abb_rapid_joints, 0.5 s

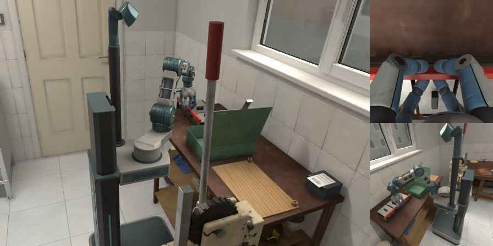R joints -43 -6 20 96 9 59 -2, 477 409 110, 11 1 -99, 72 69 8, 19, tips 0 -20 156, 20 0 156, 0 18 156, -18 0 155. Torso joints 580. Base. Camera -342 -1219 915, 39 80 -45, 91 -41 8
MoveAbsJ [-43.3,-6.0,20.3,96.2,8.9,58.7,-2.3], vmax, fine, tool0;
g_MoveTo 18.6;
Set_thumb [0.0,-20.1,155.8];
Set_index [20.3,0.0,156.4];
Set_middle [0.0,17.5,156.2];
Set_ring [-18.3,0.0,155.5];
Set_torso [580.2];
Set_base [0.0,0.0,0.0];

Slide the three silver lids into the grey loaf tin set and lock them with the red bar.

MoveAbsJ [-43.2,-6.1,20.8,97.5,8.4,56.9,-1.8], vmax, fine, tool0;
g_MoveTo 4.0;
Set_thumb [1.0,-3.3,146.9];
Set_index [-9.2,-2.0,137.5];
Set_middle [3.0,-8.5,140.1];
Set_ring [0.7,-3.0,145.5];
